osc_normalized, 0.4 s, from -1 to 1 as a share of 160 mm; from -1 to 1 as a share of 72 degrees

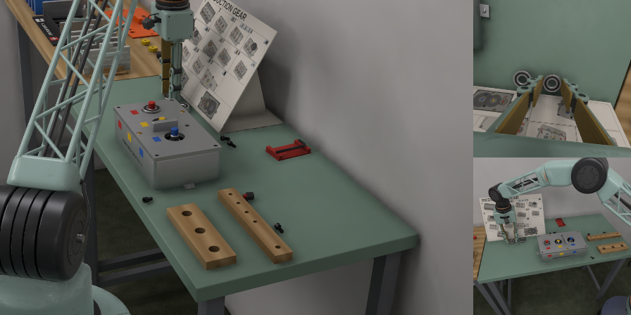R 874 -540 34, 0 0 -100, 100 1 0, 46. Base. Camera -1006 161 869, 80 -39 -46, -41 -91 5

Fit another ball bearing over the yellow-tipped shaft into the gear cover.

[-0.075, 0.037, 0.309, 0.000, 0.000, 0.051, 0.59, 0.000, 0.000, 0.000]
